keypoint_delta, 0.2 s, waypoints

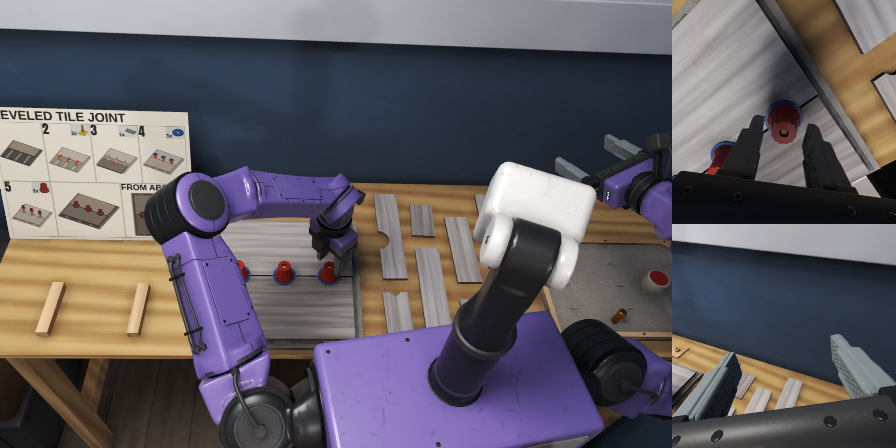R 488 655 703, -33 29 90, 89 -21 40, 94. L 48 967 674, 2 100 2, 70 1 -71, 42. Base. Camera 1048, 5 78 62, 100 -6 0

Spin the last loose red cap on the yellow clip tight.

R500500500 L509465504527496538519494530 B500500500
